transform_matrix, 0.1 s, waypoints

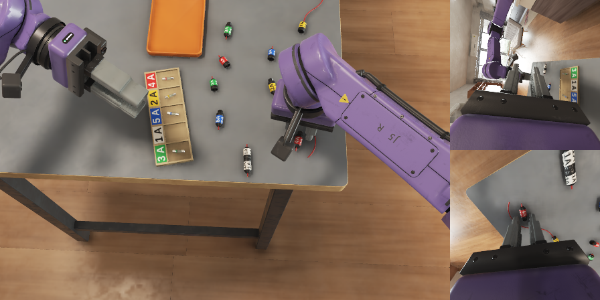R 512 -332 20, 5 -8 -100, 37 93 -6, 20. L 521 -80 162, -60 -77 -23, 5 25 -97, 27. Camera 200 -170 769, 36 -4 -93, -11 -99 0
right matrix: -0.927 0.371 0.045 0.512 0.367 0.927 -0.081 -0.332 -0.072 -0.058 -0.996 0.020; gripper: 0.020
left matrix: -0.799 0.050 -0.599 0.521 0.590 0.251 -0.767 -0.080 0.112 -0.967 -0.230 0.162; gripper: 0.027

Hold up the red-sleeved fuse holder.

right matrix: -0.929 0.368 0.036 0.512 0.364 0.928 -0.082 -0.332 -0.063 -0.063 -0.996 0.015
left matrix: -0.799 0.063 -0.598 0.521 0.593 0.242 -0.768 -0.079 0.097 -0.968 -0.230 0.161
